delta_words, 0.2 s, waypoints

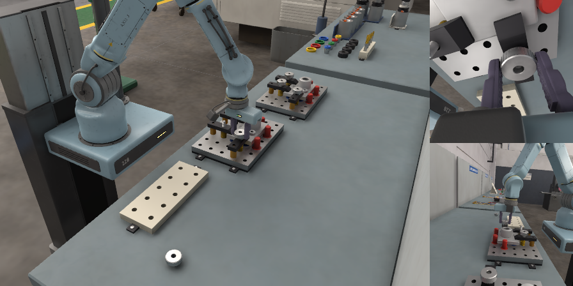R 65 576 928, 0 100 0, 80 -1 -60, 35. Base. Camera 667, 0 56 83, 100 0 0

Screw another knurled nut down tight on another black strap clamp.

R right 9 away 5 cw 27 tipright 1 close 35
